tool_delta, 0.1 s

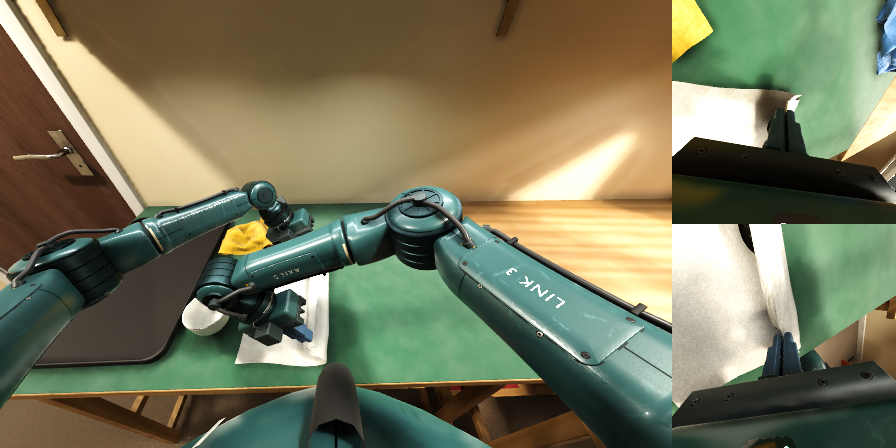R -63 471 212, 52 85 0, 85 -52 1, 2. L -64 456 429, 51 86 0, 86 -51 -1, 2. Base. Head 0 40. Camera 1311, 0 64 77, 100 0 0

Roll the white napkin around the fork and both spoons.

R500496501502499501498 L501494500502500500498
